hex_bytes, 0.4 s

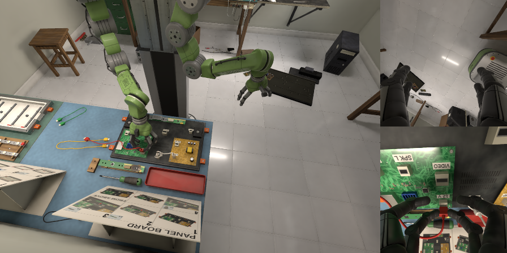R -217 771 393, -5 95 -32, 99 0 -17, 44, tips 18 -30 130, 18 30 131, -18 14 144, -18 -15 145. L 337 684 639, 22 96 14, -95 25 -21, 126, tips 18 74 147, 18 -74 147, -18 -74 147, -18 74 147. Base. Camera 825, 1 83 55, 100 -1 0

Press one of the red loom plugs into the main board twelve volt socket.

81180182D8077FB7FFA6D8008008008008008008008008008008008007FC7FF800800800800000800800800800800800800800800800800800800800800
